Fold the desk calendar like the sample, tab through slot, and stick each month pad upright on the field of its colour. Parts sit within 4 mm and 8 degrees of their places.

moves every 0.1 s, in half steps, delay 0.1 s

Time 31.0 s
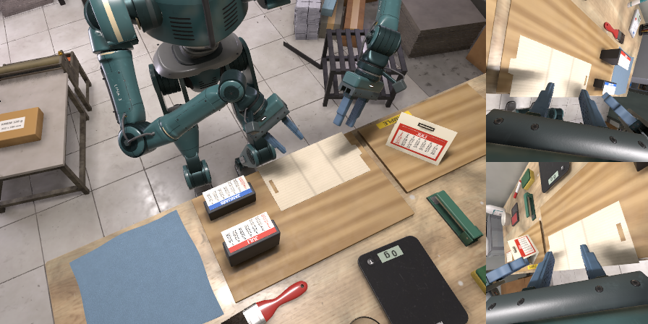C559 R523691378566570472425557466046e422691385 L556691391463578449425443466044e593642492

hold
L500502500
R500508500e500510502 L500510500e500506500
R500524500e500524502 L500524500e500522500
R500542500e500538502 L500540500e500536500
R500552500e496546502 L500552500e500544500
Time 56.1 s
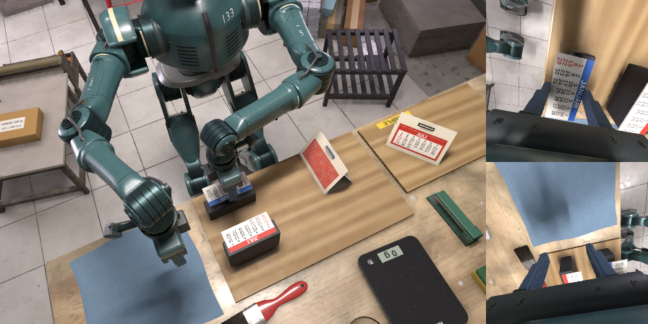C559 R457686310500600500459500591064e408653363 L481707356501600497540497408056e536659407

R598496531 L576434533484522505508
R598500531 L583438536482524507500
R594514530498500500500 L587446536480526507500
R588532526 L589458536480528507500
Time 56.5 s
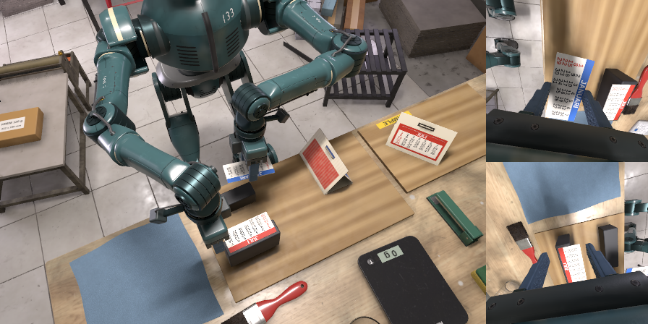C559 R478685316500600499459501591064e421651364 L497693362494599485525487404055e555654415

R574548523 L587470534478530507500
R557554518 L582480530478532507500
R533552510 L580488529478530507500
R512544503 L578492529478530507500
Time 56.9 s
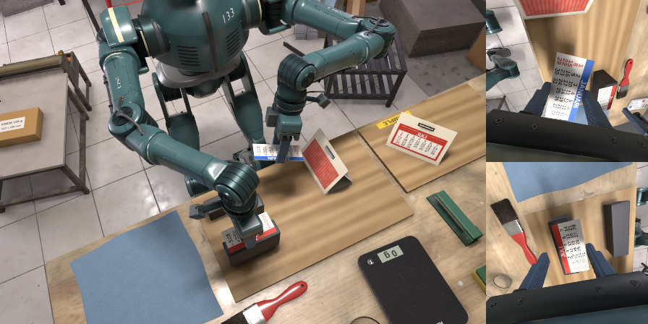C559 R492695321500600498459502591064e433655367 L515688369484595472505473404055e575656431

R502524500 L576494529478530507500
R500508500 L576494529478532507500
L576496529478532507500
L572496529478530507500
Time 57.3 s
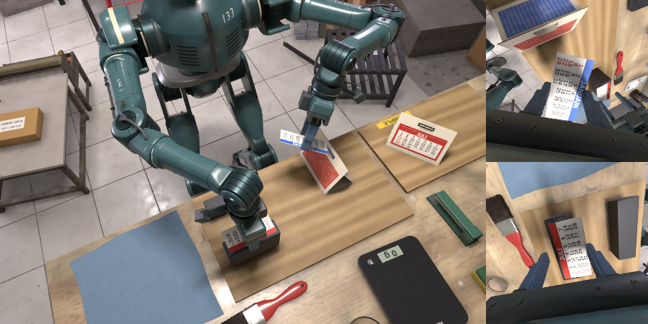C559 R493699321500600498459502591064e433658367 L531686375470588462486457411055e587661451

L562496526482524507500
L547496519486520505500
L527498510
L508500503498504500500
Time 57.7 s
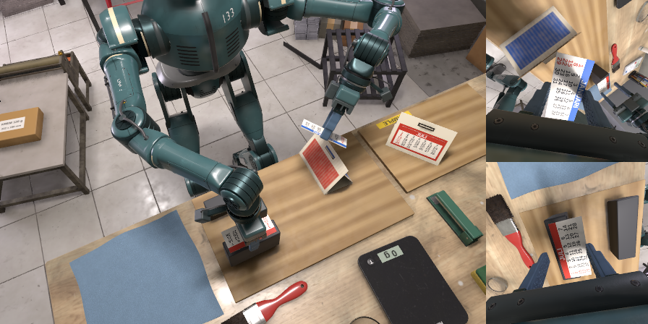C559 R493699321501600498459502591064e433658367 L543685380460581458475446420055e593665467

hold
hold
R503508512
R504516522500498498500
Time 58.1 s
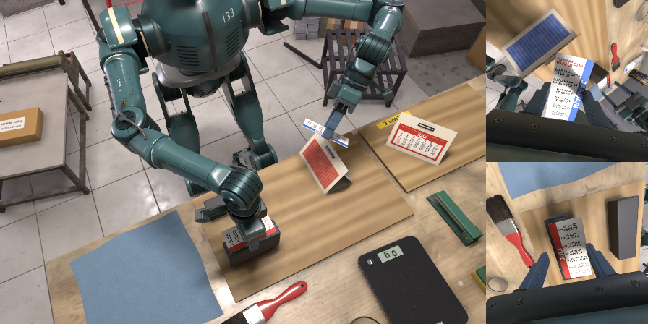C559 R493699321501600498459502591064e433658367 L543685380459581458474446420055e593665468

R503520518
R500518506
R500514500
R500510500
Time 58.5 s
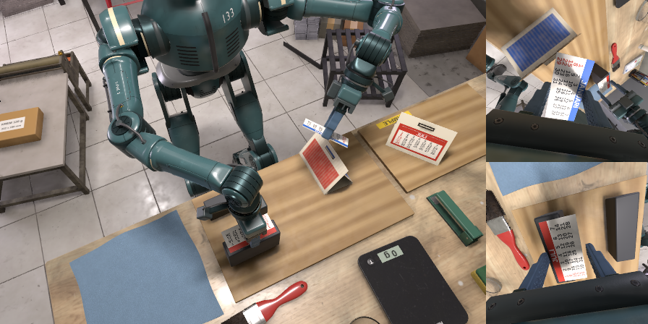C559 R493703324501600498458502591064e430660366 L543685380459581458474446420055e593665468

R500506500
hold
R500504500500500500497
R500504500500500500496
hold
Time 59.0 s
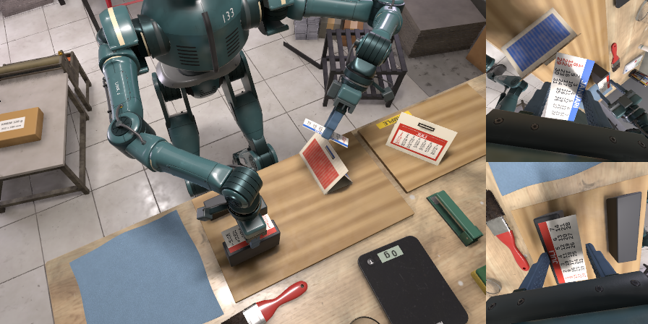C559 R493704324502600497458503591064e430661366 L543685380459581458474446420055e593665468

R500504502502500502497
hold
R498504502502500502497
R498504502502500500500
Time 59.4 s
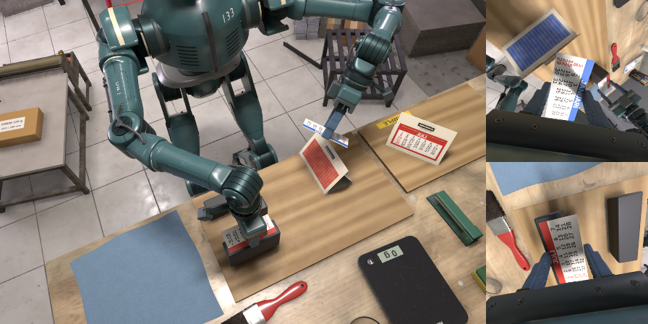C559 R494704324501600497458503591057e430661366 L543685380459581458474446420055e593665468

hold
hold
hold
R502480502 L510502503496504500500
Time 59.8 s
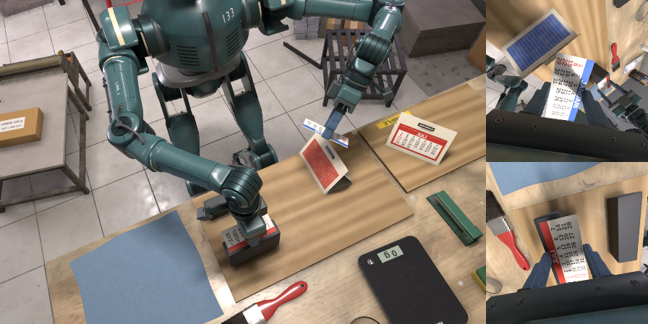C559 R493704324502600497458503591056e430661366 L543685380459581458474446420055e593665468

R507458508500496498500 L519504507492508503500
R524452522497486490500 L525506510488512505500
R539466535495476484500 L527506510488514505500
R547480543495472480500 L527506510488514503500
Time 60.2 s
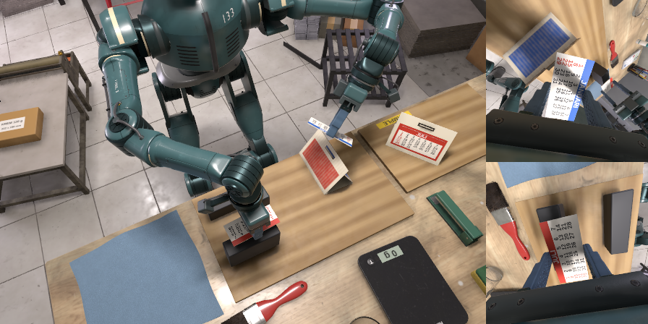C559 R497697327506600497453506588056e430658366 L547686382455578456470440425055e593666473

R549486545493472478500 L527508510490514503500
R547488547493472478500 L527506510488514505500
R547490545493470478500 L527506512488514505500e500498528
R545492543494470476500 L527508512488512503500e500498526
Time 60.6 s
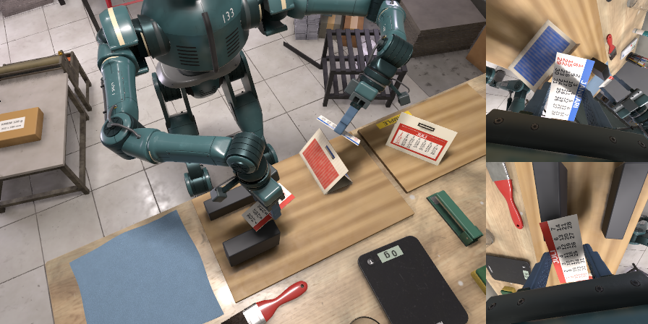C559 R507693337522597494437519576056e427660365 L552688384448572455465434434055e594667479

R543494543494470476500 L525508510488512503500e500500524
R539498541495472478500 L523512508490514505500e499504518
R537500540493472478500 L521512509490514505500
R533504538493470478500 L519516507490514503500
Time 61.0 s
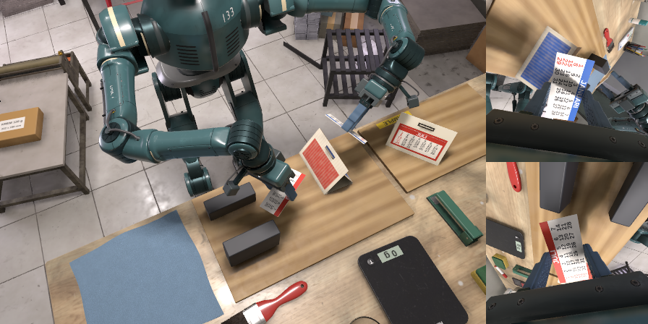C559 R515692345539592496427533560056e425664364 L557689386441567454461427443055e594667484

R531508536493470478500 L516518505488514503500
R528508534493470478500 L512520503488514505500
R524512534493472478500e490542503 L508522503488512505500
R522514535495472478500e488544505 L504526500488512505500e500510500
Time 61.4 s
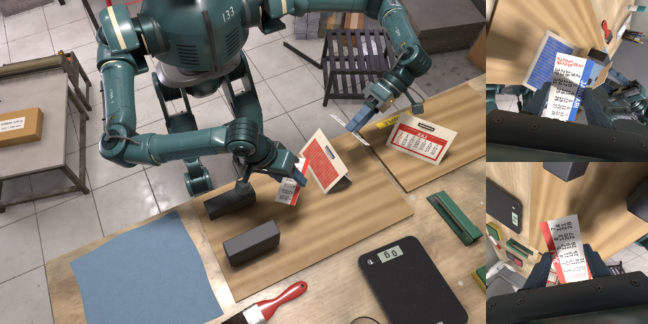C559 R522694353553585501423548541056e422669365 L561693387435561455459422453055e593669486

R522514533495472478500 L502530498488514503500
R522512533493470478500 L498532494488514503500
R522514535493470478500 L494538494490514503500
R522514535493470478500 L491538493490512505500
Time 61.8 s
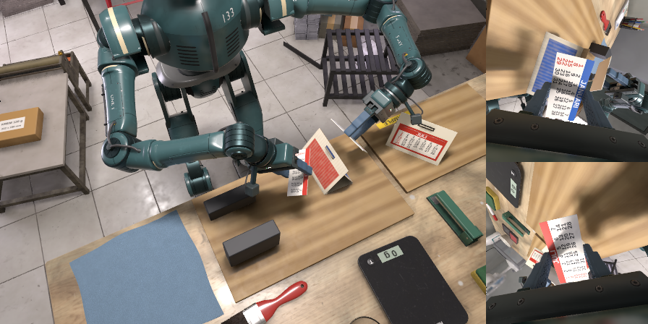C559 R526697360565576509425562522056e420678366 L560700386429556456457417464055e593671485

R520514535493470478500 L491536493490512505500
R520516533495470478500 L492532495490510503500
R520518531495472478500 L494526494492508503500
R520522527493472478500 L496520496494506502500
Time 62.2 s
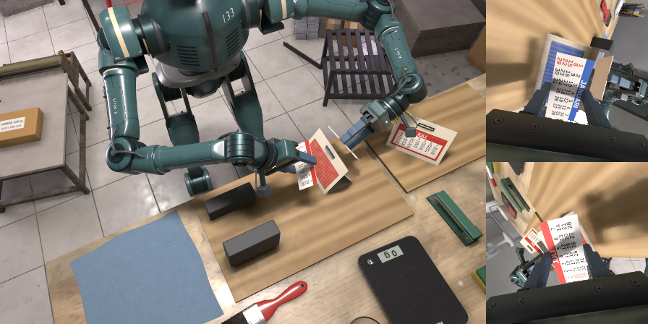C559 R531700367573565521433574503056e420685368 L559707385424551459456414474055e592676482

R520526525492470476500 L496516496496506500500
R521530521492470476500 L496510498498504500500
R519532519493472478500
R517530515493474482500
